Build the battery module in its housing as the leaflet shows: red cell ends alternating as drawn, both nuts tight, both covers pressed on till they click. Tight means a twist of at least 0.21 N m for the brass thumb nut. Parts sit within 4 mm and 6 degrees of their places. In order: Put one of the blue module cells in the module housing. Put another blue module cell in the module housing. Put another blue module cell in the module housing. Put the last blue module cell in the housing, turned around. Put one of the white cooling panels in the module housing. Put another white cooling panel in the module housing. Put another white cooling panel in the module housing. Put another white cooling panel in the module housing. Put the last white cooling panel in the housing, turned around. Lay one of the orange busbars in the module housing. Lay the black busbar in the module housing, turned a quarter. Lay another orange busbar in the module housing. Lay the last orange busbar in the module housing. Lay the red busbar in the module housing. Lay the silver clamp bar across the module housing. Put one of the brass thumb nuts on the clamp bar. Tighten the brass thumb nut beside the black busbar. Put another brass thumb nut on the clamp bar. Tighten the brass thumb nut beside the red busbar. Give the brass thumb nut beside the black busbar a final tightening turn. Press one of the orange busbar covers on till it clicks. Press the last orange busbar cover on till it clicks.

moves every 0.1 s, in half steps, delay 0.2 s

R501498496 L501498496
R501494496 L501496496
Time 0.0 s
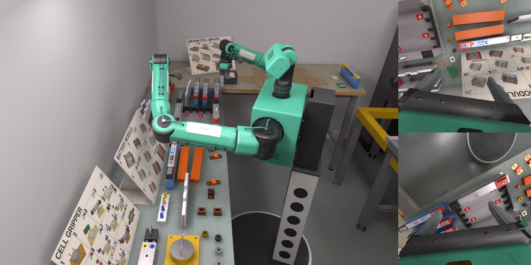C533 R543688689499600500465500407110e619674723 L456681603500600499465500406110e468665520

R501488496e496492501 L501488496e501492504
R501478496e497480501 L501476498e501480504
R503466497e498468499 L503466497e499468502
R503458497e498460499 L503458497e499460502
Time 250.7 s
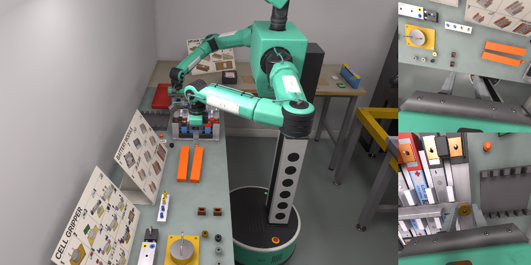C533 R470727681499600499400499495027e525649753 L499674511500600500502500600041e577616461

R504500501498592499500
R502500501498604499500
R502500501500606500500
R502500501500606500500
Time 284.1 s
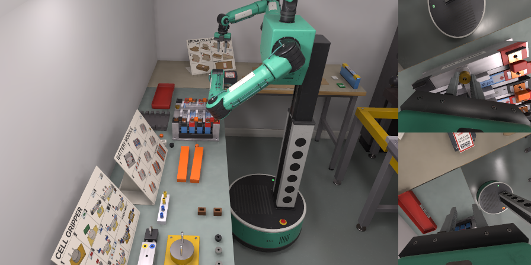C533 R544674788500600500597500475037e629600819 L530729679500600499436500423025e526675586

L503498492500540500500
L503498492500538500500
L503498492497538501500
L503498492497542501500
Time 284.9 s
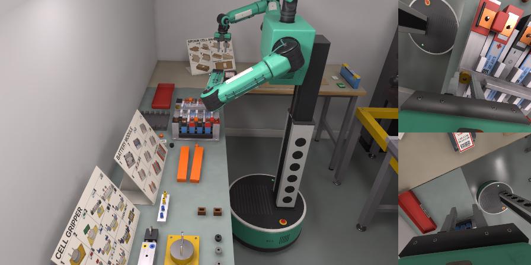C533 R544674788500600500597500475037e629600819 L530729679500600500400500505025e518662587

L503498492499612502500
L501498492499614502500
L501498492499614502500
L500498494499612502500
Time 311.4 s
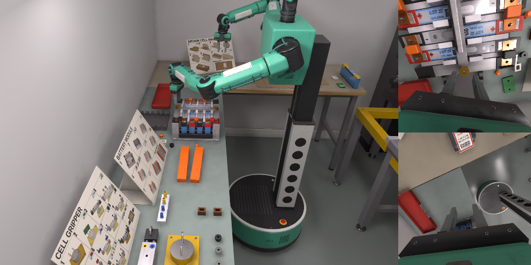C533 R544674788500600500597500475037e629599819 L470720680500600499466499406037e515656599

L504544501
L501530498
L501512498
hold
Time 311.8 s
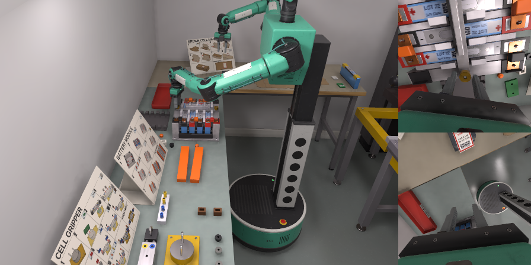C533 R544674788500600500597500475037e629599819 L469728681500600498466499406037e517659602

hold
L503498497500500500479
hold
hold
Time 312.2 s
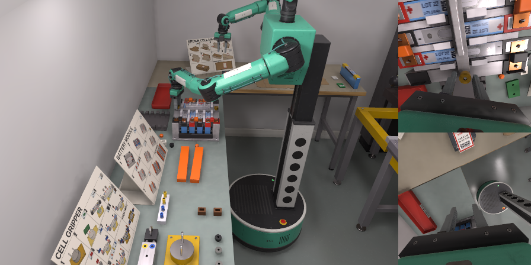C533 R544674788500600500597500475037e629599819 L470729681500600498466499406034e517660602

hold
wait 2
L503498499502506501500
L503498499502516501500
L503498499500532500500e496490505
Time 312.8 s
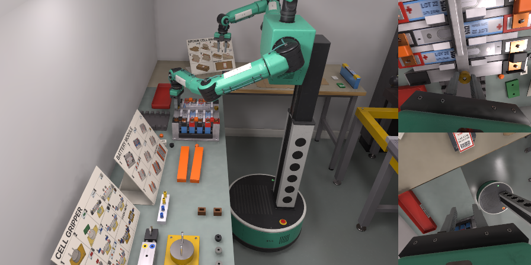C533 R544674788500600500597500475037e629599819 L469729680500600499464499407026e517660602

L502498501500546500500
L502498501500552500500
L502498501500554500500
L502498501500552500500
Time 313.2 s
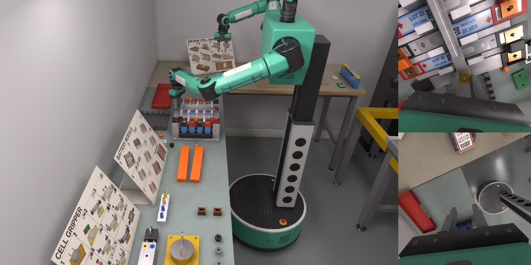C533 R544674788500600500597500475037e629599819 L470729680500600499439499421025e516658602

L502498501500550500500
L502498501500540500500
L502498501500528500500e496490505
L502498501500520500500
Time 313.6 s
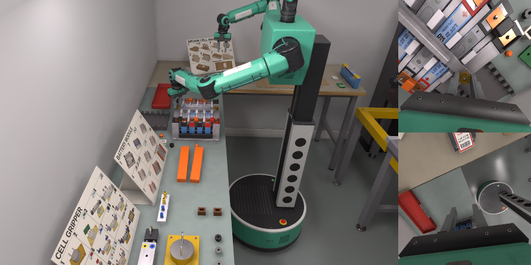C533 R544674788500600500597500475037e629599819 L470729680500600499416499446025e516657602

L502498501500518500500
L502498501500518500500
L502498501502518501500
L502498501502520501500
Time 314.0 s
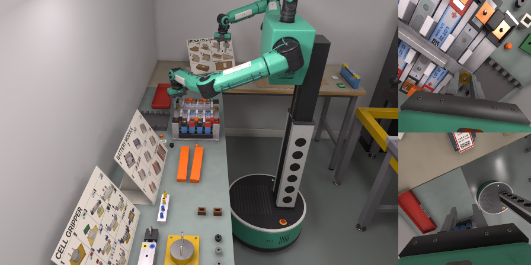C533 R544674788500600500597500475037e629599819 L470729680500600498409499458025e515656602

L502498501502520501500
L502498501500518500500
L502498501500518500500
L502498501502518501500
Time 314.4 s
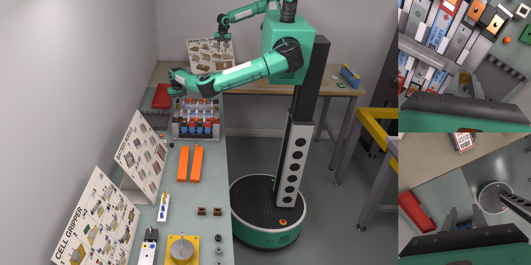C533 R544674788500600500597500475037e629599819 L470729680500600499405500469025e515655601

L502498501502520501500
L502498501500520500500
L502498501500518500500
L502498501500518500500
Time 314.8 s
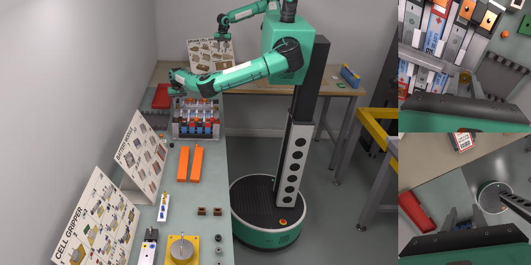C533 R544674788500600500597500475037e629599819 L470729680500600498402500481025e515655601

L502498501502520501500
L502498501502520501500
L502498501500520500500
L502498501500518500500
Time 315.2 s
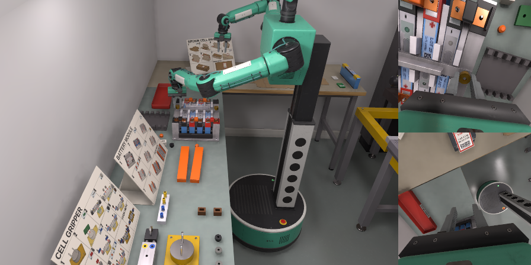C533 R544674788500600500597500475037e629599819 L470729680500600498400500496025e515655602

L502498501502518501500
L502498501503520499500
L503498499500496500500
hold
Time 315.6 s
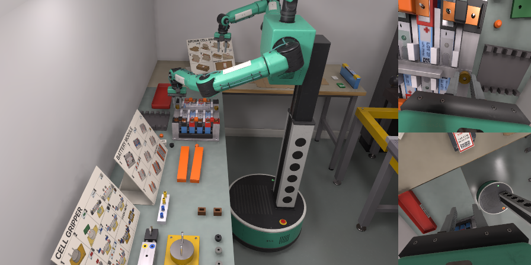C533 R544674788500600500597500475037e629599819 L470729680500600499400500508025e514654602

hold
hold
hold
L503498499500514500500
L503498499500528500500
